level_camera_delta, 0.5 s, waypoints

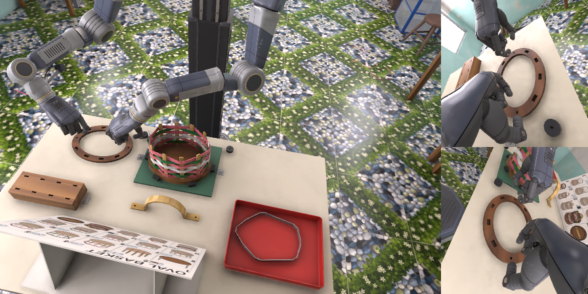R -433 780 681, 0 100 0, 89 0 -46, 23, tips 16 20 106, 17 74 107, 6 43 74, -10 40 66, -22 40 60. L -257 779 651, 0 100 0, 99 0 13, 24, tips 16 -20 107, 16 -74 107, 6 -43 74, -10 -40 66, -21 -39 60. Base. Camera 813, 6 77 63, 100 -7 0

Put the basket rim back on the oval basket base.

R502538503500502500500t500500500i500500500m500500501r500499500l500500500 L501538501500501501499t500500500i500500500m500500501r499500500l501500500 B500500500
